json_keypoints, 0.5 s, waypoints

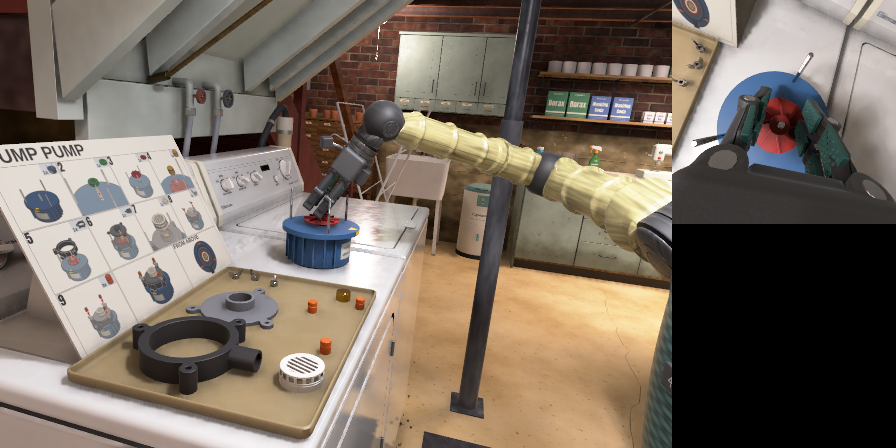R 666 -548 131, 55 -7 -83, -12 -99 1, 43. Camera 539 472 342, 8 -97 -24, -99 -10 7
{"arm": {"points": [600.1, -539.7, 231.3, 669.6, -516.7, 131.1, 662.0, -579.7, 131.5]}}

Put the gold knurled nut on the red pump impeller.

{"arm": {"points": [597.7, -523.2, 294.5, 662.7, -501.3, 191.7, 654.9, -560.3, 191.5]}}
